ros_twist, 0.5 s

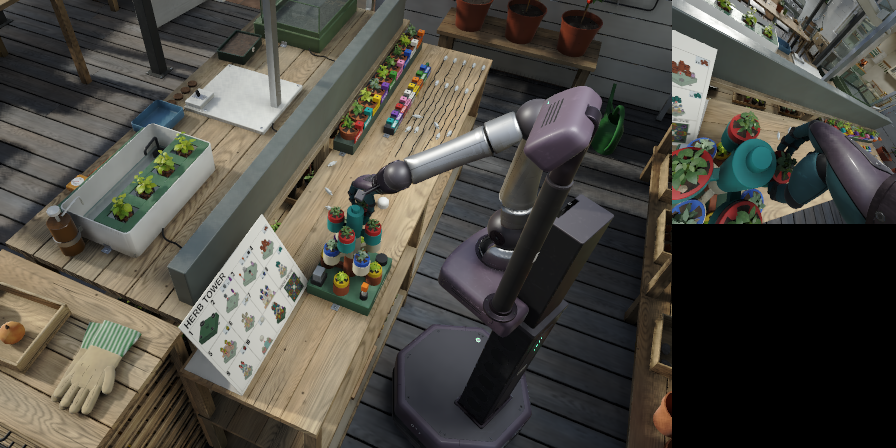R 406 230 295, 0 0 -100, 100 -9 0, 44, tips 15 15 124, 24 73 125, 6 74 125, -11 43 56, -22 42 51. Base. Camera -344 1018 1461, 48 -44 -75, -65 -76 3

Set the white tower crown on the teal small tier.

twist: {linear: {x: 0.007, y: -0.083, z: 0.018}, angular: {x: 0.00, y: 0.00, z: 0.00}}
gripper: {position: 0.064}
thumb: {thumb_x: 0.000, thumb_y: -0.013, thumb_z: 0.000}
index: {index_x: 0.000, index_y: 0.021, index_z: 0.000}
middle: {middle_x: 0.000, middle_y: 0.021, middle_z: 0.000}
ring: {ring_x: 0.001, ring_y: -0.006, ring_z: 0.016}
little: {little_x: 0.000, little_y: -0.004, little_z: 0.011}
cmd_vel: {linear: {x: 0.000, y: 0.000}, angular: {z: 0.000}}
